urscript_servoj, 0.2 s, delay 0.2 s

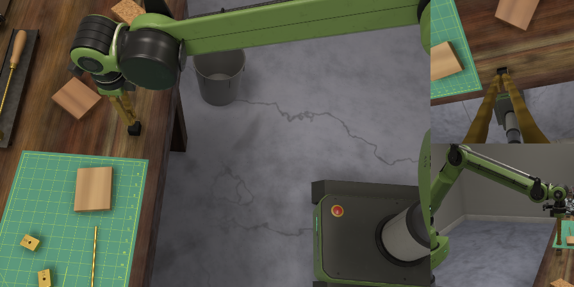R joints 4 40 111 0 90 -4, 896 -59 971, -1 1 -100, 0 -100 -1, 0. Torso joints 200. Camera 652 368 1795, 5 -41 -91, -100 -8 -1
servoj([0.0710, 0.7014, 1.9446, 0.0065, 1.5648, -0.0717])
rq_move(255)
set_torso([0.200])

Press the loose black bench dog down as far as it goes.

servoj([0.0719, 0.7318, 2.0027, 0.0064, 1.5664, -0.0726])
rq_move(254)
